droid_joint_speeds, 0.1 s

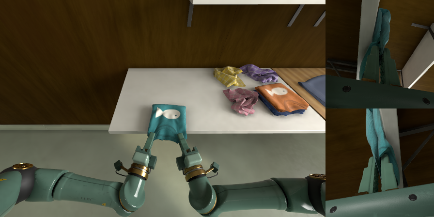R joints 50 36 -99 119 -34 -93 38, 465 -69 776, 97 26 -1, -1 -1 -100, 7. L joints 54 31 -104 115 -29 -98 41, 470 43 775, 96 -26 0, 0 -1 100, 5. Torso joints 202. Base. Head 0 48. Camera 208 0 1233, 67 0 -74, 0 -100 0

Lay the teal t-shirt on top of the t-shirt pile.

[-0.01, 0.03, -0.05, 0.00, -0.09, 0.01, 0.03, 0.93, -0.04, 0.00, -0.01, 0.01, -0.03, -0.02, 0.00, 1.00, 0.000, 0.000, 0.000, 0.00, 0.00, 0.00]
